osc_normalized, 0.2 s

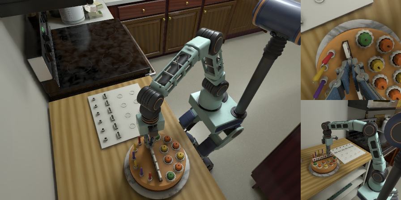R 499 190 1001, 0 1 -100, -99 12 0, 7. Base. Camera 672 581 1759, -27 -61 -75, -92 39 1

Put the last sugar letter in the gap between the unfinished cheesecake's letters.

[0.000, 0.000, 0.000, 0.000, 0.000, 0.000, 0.80, 0.000, 0.000, 0.000]
